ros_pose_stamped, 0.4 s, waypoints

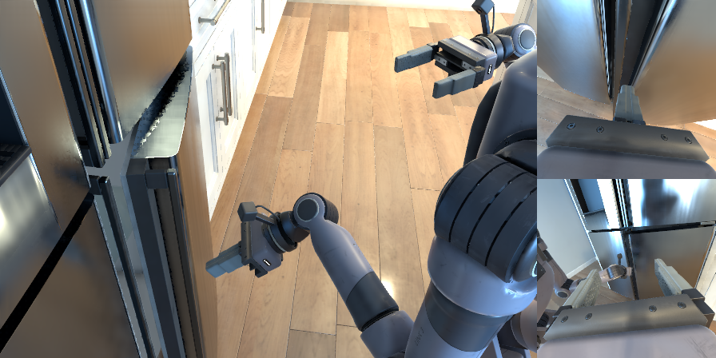R 374 -58 898, 20 97 -10, 98 -20 0, 94. L 433 341 619, 45 69 -57, 83 -55 -1, 0. Camera -78 607 1275, 63 -47 -62, -60 -80 0
right_pose: {position: {x: 0.3743, y: -0.0576, z: 0.8980}, orientation: {x: -0.575, y: -0.471, z: -0.519, w: 0.422}}
right_gripper: {position: 0.0940}
left_pose: {position: {x: 0.4333, y: 0.3405, z: 0.6194}, orientation: {x: -0.781, y: -0.418, z: -0.406, w: 0.225}}
left_gripper: {position: 0.0000}

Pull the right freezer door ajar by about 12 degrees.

right_pose: {position: {x: 0.3743, y: -0.0576, z: 0.8981}, orientation: {x: -0.575, y: -0.471, z: -0.519, w: 0.422}}
left_pose: {position: {x: 0.4034, y: 0.3004, z: 0.6194}, orientation: {x: -0.825, y: -0.384, z: -0.373, w: 0.180}}
left_gripper: {position: 0.0400}
